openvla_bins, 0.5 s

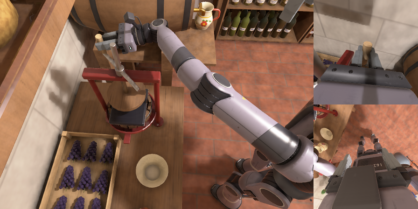R 362 -249 517, 2 47 88, 76 -58 30, 94. L -193 -211 696, -98 14 15, -6 -88 47, 22. Camera 987, -2 -47 -88

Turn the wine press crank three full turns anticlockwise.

128 128 128 128 128 128 255 118 139 123 127 119 122 129
